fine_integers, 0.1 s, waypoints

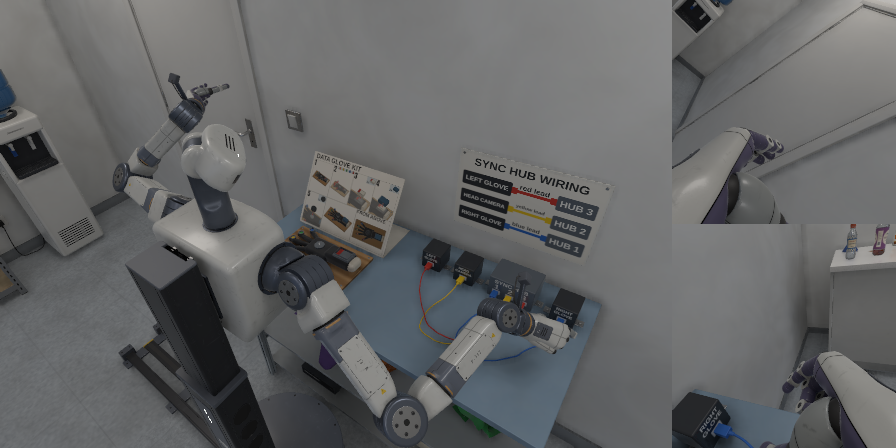R 475 -671 156, 70 -1 -71, -1 -100 1, 38, tips 15 10 124, 15 83 125, 6 43 74, -10 40 66, -22 39 60. L 443 462 615, 100 1 3, 0 -98 18, 96, tips 15 12 123, 21 -106 124, 4 -106 125, -13 -107 122, -28 -104 102. Base. Camera -348 -709 1068, 59 53 -62, 61 -79 -9
47472,-67114,15612,29006,-39,11856,3776,1497,1049,12408,1501,8307,12538,621,4342,7376,-986,3987,6586,-2158,3942,5969,44319,46199,61487,20956,1999,21640,9600,1502,1196,12309,2112,-10565,12424,398,-10618,12530,-1256,-10691,12154,-2816,-10436,10223,0,0,0

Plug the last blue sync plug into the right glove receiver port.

done
